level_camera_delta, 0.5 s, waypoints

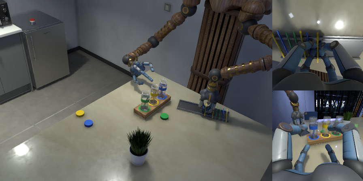R 136 994 1567, 53 0 -85, -60 70 -38, 97, tips 0 -58 179, 59 0 179, 0 58 179, -59 -1 179. L 540 1100 1342, 0 100 0, -89 0 -45, 12, tips 0 16 178, 16 0 179, 0 -16 179, -15 1 178. Base. Camera 1123, 3 58 81, 100 -6 0

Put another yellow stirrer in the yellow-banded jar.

R499500499500500500501t500499499i500501499m500501500r500500500 L498491499499500501488t500492496i488501494m500513493r511499494 B500500500
